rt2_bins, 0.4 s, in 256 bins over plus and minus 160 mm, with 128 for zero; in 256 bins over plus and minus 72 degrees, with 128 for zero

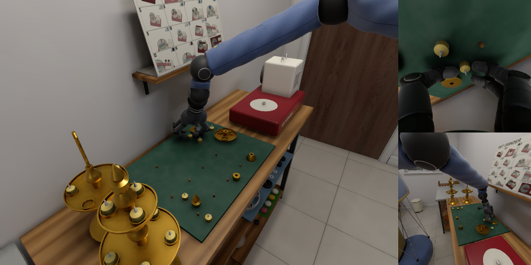R 924 -454 799, 34 -15 -93, 71 68 15, 26, tips 0 -25 159, 15 23 160, -15 24 160. Base. Camera 421 186 1373, 47 -67 -57, -84 -55 -5

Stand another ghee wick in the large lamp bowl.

0 128 128 128 128 128 128 234 128 133 128 128 122 128 128 123 128 128 128 128
